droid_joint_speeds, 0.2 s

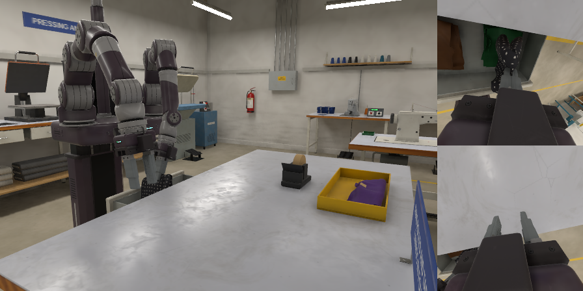R joints 16 36 26 69 5 37 -20, 563 -319 964, 20 0 -98, 0 -100 0, 44. L joints -31 21 51 95 91 19 -54, 336 -60 873, 3 -39 -92, 7 -92 39, 3. Torso joints 747. Base. Camera 1143 -802 1195, -57 80 -19, 81 58 0

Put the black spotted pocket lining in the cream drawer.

[0.00, 0.00, 0.00, 0.00, 0.00, 0.00, 0.00, 0.53, 0.07, 0.02, 0.31, -0.24, 0.17, 0.02, -0.25, 1.00, 0.000, 0.000, 0.000, 0.00]
